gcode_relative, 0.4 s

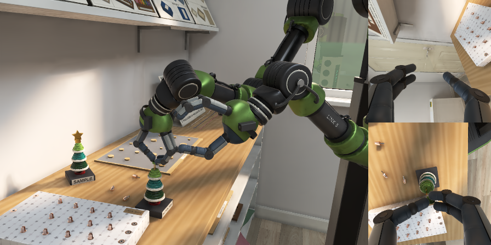R 577 149 947, 0 -1 -100, -90 43 0, 2, tips 0 -9 129, 12 7 131, -12 13 132. L 507 338 1092, 96 26 -13, -13 -3 -99, 53, tips 0 35 145, 12 -35 146, -12 -35 146. Base. Camera 512 907 1265, -1 -96 -26, -100 0 4

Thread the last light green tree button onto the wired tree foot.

T1 G91 G1 X1.7 Y-9.3 Z2.6 A0.0 B0.0 C0.0 S0.0
T2 G91 G1 X0.0 Y0.0 Z0.0 A0.0 B0.0 C0.0 S53.3
